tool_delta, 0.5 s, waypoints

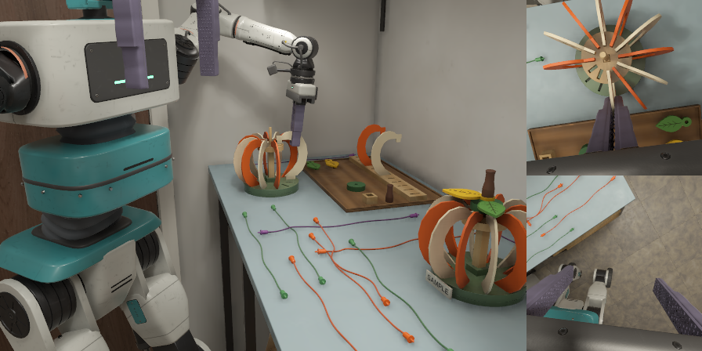R -106 55 591, 0 100 0, -48 0 -88, 128. L 83 326 1334, -11 99 -2, -21 0 98, 3. Base. Camera 459, -1 30 95, 100 2 0

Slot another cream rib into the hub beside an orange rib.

L499500506500500500497 B500500500
